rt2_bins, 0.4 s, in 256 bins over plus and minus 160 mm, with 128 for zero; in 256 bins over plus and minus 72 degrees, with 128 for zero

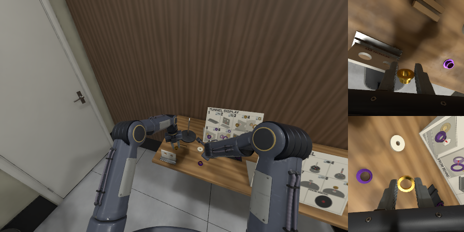R 574 -186 116, 57 -17 -80, 60 -59 55, 29. L 591 38 124, -7 -18 -98, 14 -98 17, 29. Base. Camera 61 7 774, 81 7 -59, 9 -100 0

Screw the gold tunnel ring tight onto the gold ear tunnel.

0 97 211 132 78 119 170 255 129 142 96 144 125 90 254 128 128 128
